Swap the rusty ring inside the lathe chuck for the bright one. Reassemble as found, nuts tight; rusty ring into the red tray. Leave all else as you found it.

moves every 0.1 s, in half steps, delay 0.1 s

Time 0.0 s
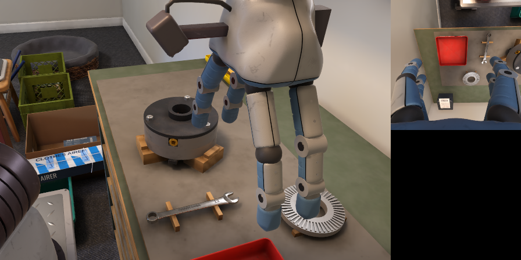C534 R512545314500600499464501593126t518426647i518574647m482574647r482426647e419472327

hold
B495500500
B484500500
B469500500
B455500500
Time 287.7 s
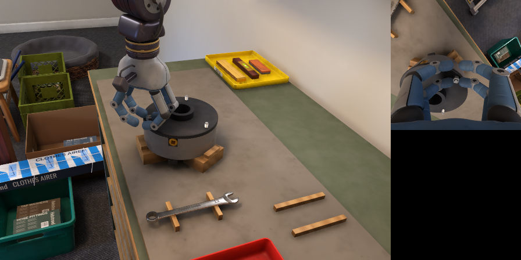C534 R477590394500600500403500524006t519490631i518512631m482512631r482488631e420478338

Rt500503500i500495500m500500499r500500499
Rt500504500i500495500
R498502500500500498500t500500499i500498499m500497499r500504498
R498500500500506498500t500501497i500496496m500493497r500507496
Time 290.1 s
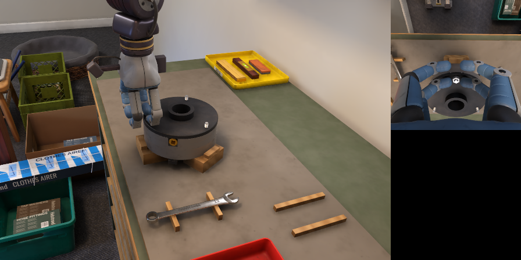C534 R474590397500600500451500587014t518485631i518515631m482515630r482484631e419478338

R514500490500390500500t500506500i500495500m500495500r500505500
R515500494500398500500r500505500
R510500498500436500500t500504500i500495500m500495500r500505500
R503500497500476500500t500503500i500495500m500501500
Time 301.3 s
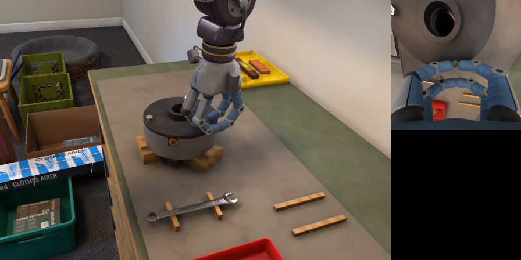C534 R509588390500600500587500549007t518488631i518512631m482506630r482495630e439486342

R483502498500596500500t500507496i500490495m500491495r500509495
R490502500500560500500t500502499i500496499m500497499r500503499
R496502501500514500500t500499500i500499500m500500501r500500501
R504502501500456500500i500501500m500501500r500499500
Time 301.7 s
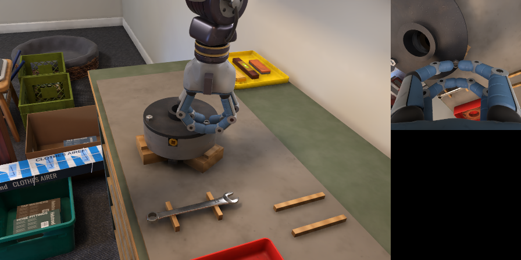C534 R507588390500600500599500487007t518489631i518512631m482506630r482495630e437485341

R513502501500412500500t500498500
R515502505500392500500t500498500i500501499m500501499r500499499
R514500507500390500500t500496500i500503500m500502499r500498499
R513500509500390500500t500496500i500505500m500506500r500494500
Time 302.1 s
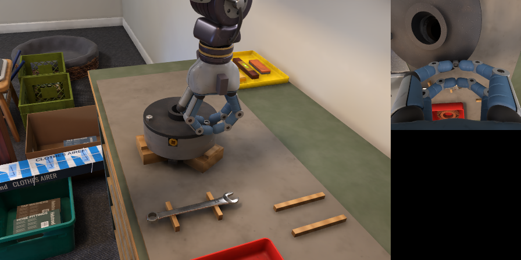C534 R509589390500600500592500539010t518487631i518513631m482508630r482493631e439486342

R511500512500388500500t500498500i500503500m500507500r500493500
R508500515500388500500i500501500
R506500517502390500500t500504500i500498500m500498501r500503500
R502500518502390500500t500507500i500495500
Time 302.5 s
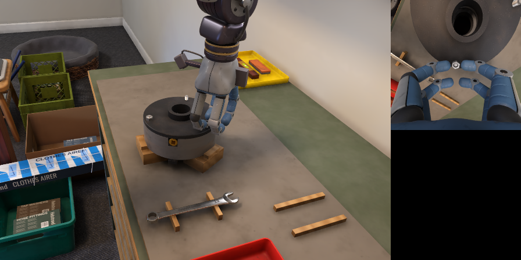C534 R511589393500600500532501595017t518484631i518517631m482514630r482487631e441488344

R497500515500396500500i500495500m500495500
R498500509500436500500t500500499i500495500m500494500r500505500
R499502504500478500500t500499499i500495500m500494500r500505500
R500502502500496500500i500495500m500495500
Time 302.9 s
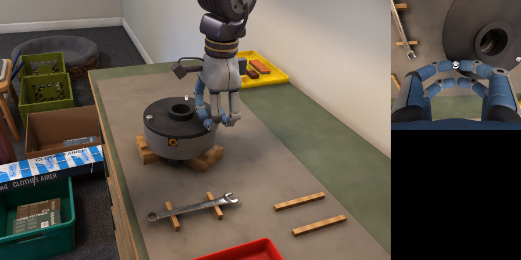C534 R511589396500600500464500593008t518488631i518512631m482509631r482492631e441488345

Rt500501499i500499499m500499499r500501499
R500502500500500500500t500504498i500496497m500495496r500505496
R501502498500508500500t500505498i500495497
R502500491500548500500t500505498i500494497m500494496r500506497
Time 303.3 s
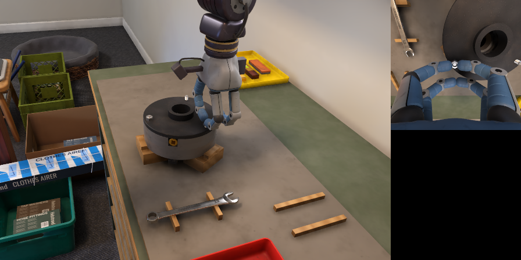C534 R511589396500600500462500593008t518487630i518510631m482507631r482494631e441489346

R503500485500590500500t500505498i500493496m500493496r500506497
R498502484500608500500t500506497i500491495r500507496
R496502484498610500500m500492496r500508496
R492502485498610500500i500489494m500491495r500509495
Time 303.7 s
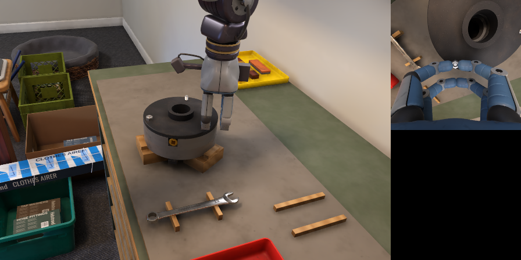C534 R512589394500600500517500598007t518488631i518511631m482506630r482494630e441488344

R488502486500610500500t500507496
R485502489500610500500i500488493m500490494r500510494
R484502492498612500500t500508495i500487492m500489493r500511493
R482502494498612500500
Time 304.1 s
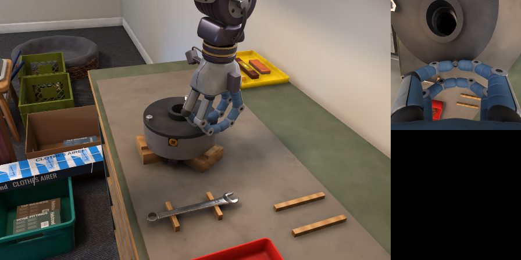C534 R510589391500600500585500553007t518488631i518511631m482506630r482494630e439486342

R483502498498602500500t500506497i500489494m500491495r500509495
R487502499498562500500t500502499i500496498m500497498r500503498
R494502499500514500500t500499500i500500501m500501500r500499500
R504502501500456500500i500501500
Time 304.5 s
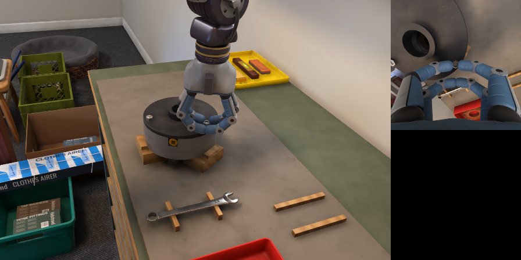C534 R507589390500600500599500487007t518488631i518512631m482506630r482494630e437485342

R511502502500412500500t500498500m500501500r500499500
R514502505500392500500t500498500i500501500m500501500r500499500
R514500507500388500500t500496500i500503500m500503500r500497500
R513500511500388500500i500504500m500506500r500494500
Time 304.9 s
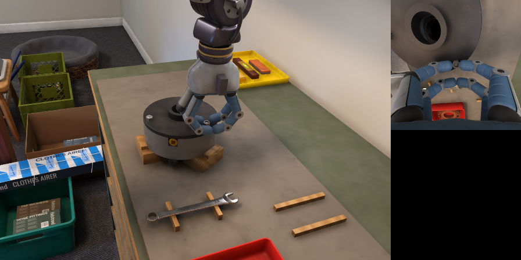C534 R509589390500600500592500539011t518487631i518514631m482508631r482493630e439486342

R512500514502388500500t500498500i500503499m500507500r500493500
R508500515502390500500t500501500i500500499
R506500515500390500500t500504500i500497499m500497500r500502500
R502500518500388500500t500507500i500495500r500505500
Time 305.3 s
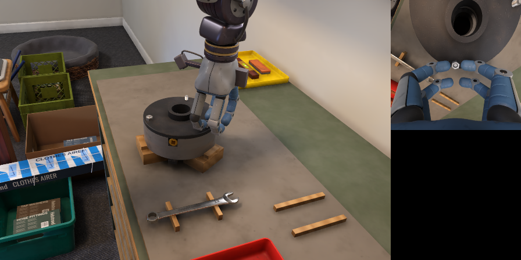C534 R511589393500600500533500595017t518484631i518516631m482514631r482486630e441488344

R498500517500396500500i500495500
R498500509500436500500t500500499i500495500m500495500r500505500
R499502504500478500500t500499499i500495500m500495500r500505500
R500502502500496500500i500499500m500495500r500505500
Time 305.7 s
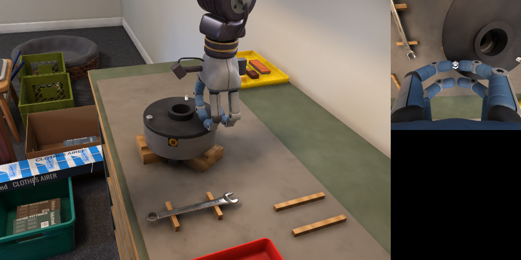C534 R511589396500600499464501593008t518488631i518512631m482509631r482491630e441488346

Rt500502499i500498498m500498498r500502498
Rt500506497i500494496m500494495r500505495
Rt500505498i500496497m500496496r500503496
Rt500505498i500494497m500495497r500505497
Rt500506498i500493497r500505498
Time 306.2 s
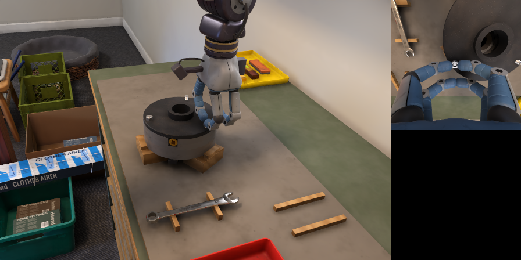C534 R511589396500600499462501593007t518487630i518511630m482506629r482494629e441489346

R500500498500508500500i500491496m500494497r500506497
R501502494500546500500t500506497i500491495m500493497r500507497
R501502485500588500500t500507496i500489494m500492496r500507496
R500502482500608500500i500489493m500492495r500508495
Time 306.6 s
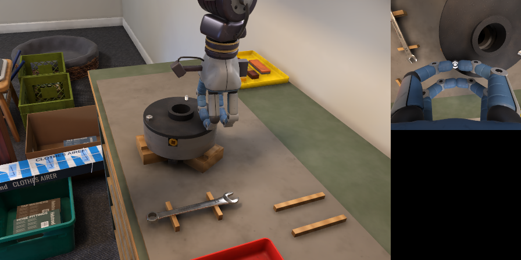C534 R511589395500600500485500599007t518488631i518511631m482506630r482494629e441488346

R496502482500612500500
R492502483500612500500t500508495i500487492m500490494r500510494
R488502486500612500500
R487502487498612500500
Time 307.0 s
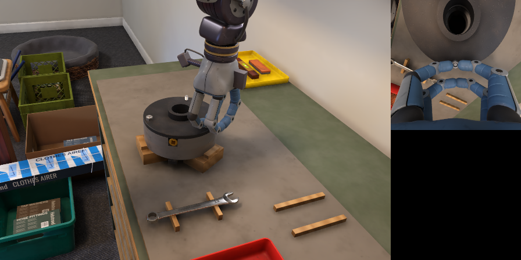C534 R511589392500600500564500577007t518488631i518511631m482506629r482495629e440487343

R483502490498612500500
R482502494498612500500
R483502496498604500500t500506497i500489494m500492496r500508496
R487502499500564500500t500502499i500496498m500497499r500503499
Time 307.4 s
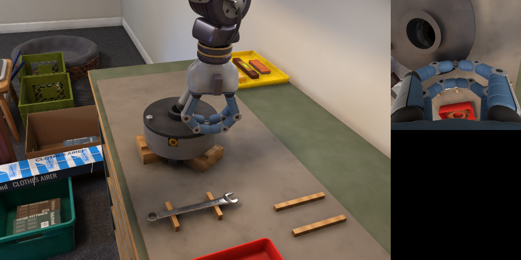C534 R508589390500600500600500505007t518488631i518512631m482506629r482495629e438486342

R496502499500514500500t500499500i500499500m500501500r500499500
R504502499500458500500i500501500
R511502502500412500500t500498500
R514502505500392500500t500498500i500501500m500501499r500499499
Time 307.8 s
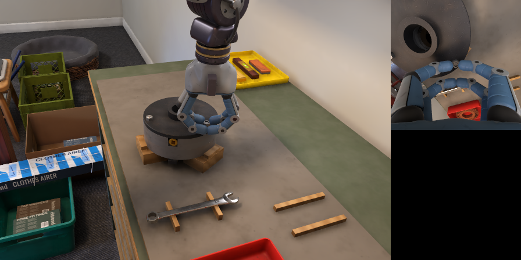C534 R508589390500600500600500509009t518488631i518513631m482507630r482493630e437485342

R514502507500390500500t500496500i500503500m500503500r500497500
R513500509500390500500i500504500m500504500r500496500
R511500512500388500500t500498500
R510500514502388500500i500501500m500505501r500495501
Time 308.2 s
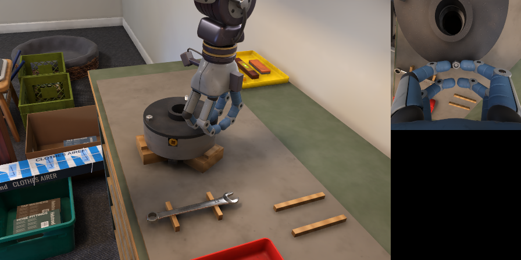C534 R510589392500600500560500580016t518484631i518516631m482510630r482490629e440487343

R506500517502390500500t500504500i500497499m500499501r500500501
R500500518500390500500t500507500i500494499m500496501r500504501
R498500517500396500500r500504501
R498500509500436500500t500500499i500495500m500495500r500505500
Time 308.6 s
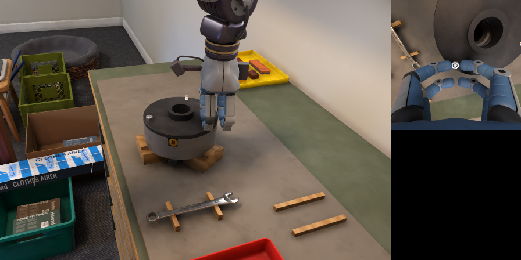C534 R511589395500600500481500598010t518487631i518513631m482510631r482490630e441488345

R499502504500478500500t500499499i500495500m500495500r500505500
R500502502500496500500t500501499i500498499m500498499r500502499
Rt500505498i500496497m500495496r500504497
R502502500500500500500
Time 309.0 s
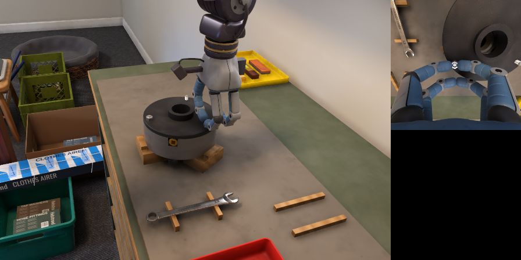C534 R511589396500600500462500593008t518487631i518510631m482507631r482493631e441489346

R501500498500508500500t500506498i500494497m500495497r500505497
R502500493500548500500m500494497r500506497
R501502487500590500500i500492496
R498502484500608500500t500506497i500491495m500493496r500507496
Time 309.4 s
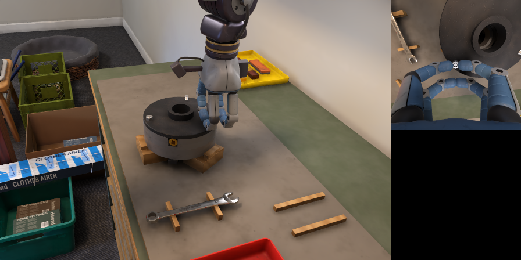C534 R511589395500600500486500599007t518488631i518512631m482506630r482494630e441488345

R496502484500610500500t500507496i500490494m500492495r500508495
R492502485498610500500
R490502486498612500500i500488493m500491494r500509494
R487502489498612500500t500508495i500487492m500490494r500510494
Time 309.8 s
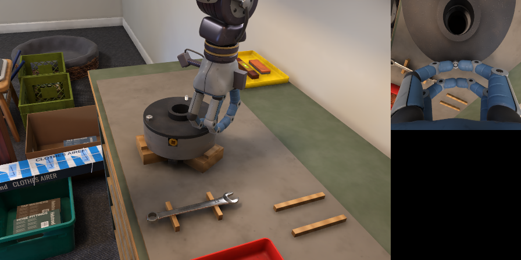C534 R510589392500600500564500577007t518489631i518512631m482506630r482494630e440487343

R484502492498610500500
R482502494500610500500
R483502496500602500500t500506496i500490494m500492495r500508495
R489502498498564500500t500502499i500496499m500497499r500503499
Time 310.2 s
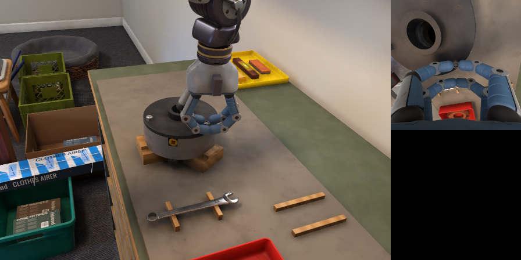C534 R507589390500600501600500504007t518489631i518512631m482506630r482494629e438485342

R496502499498514500500t500499500i500499500m500501500r500499500
R504502499500456500500i500501500
R512502499500412500500t500498500
R515502505500392500500t500498500i500501500m500501500r500499500
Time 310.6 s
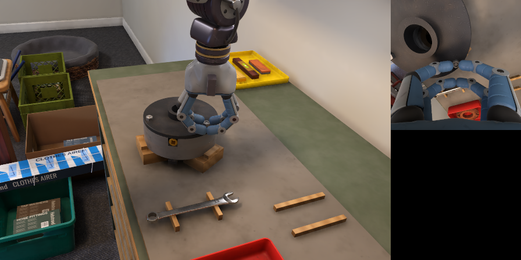C534 R507589390500600500600500509009t518488631i518513631m482507630r482493630e438485342

R514500509500388500500t500496500i500503500m500503500r500497500
R513500511502388500500t500496500i500504500m500504500r500496500
R511500512502388500500t500498500i500503500m500505500r500495500
R508500515500390500500i500501500m500506500r500495500
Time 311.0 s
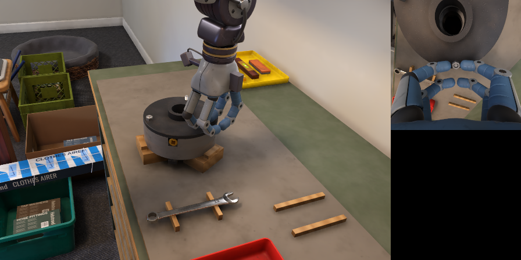C534 R510589392500600500560500580016t518484631i518516631m482510630r482490630e440487343

R504500518500390500500t500504500i500497500m500498501r500501501
R502500518502390500500t500507500i500495500m500496501r500504501
R499500515502396500500i500495500
R498500509500434500500t501500500i500494500m500495500r500505500
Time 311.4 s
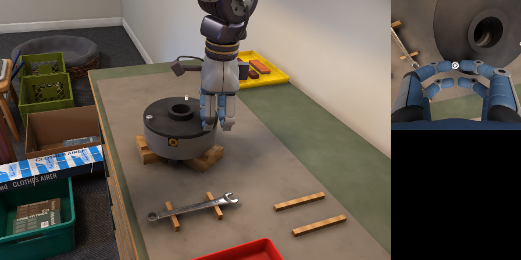C534 R511589395500600500482500598011t518487631i518514631m482510631r482490631e441488345

Ri500494500m500495500r500505500
R500502502500496500500i500497500r500505500
Rt500504498i500496497m500496497r500504497
Rm500496496r500504496
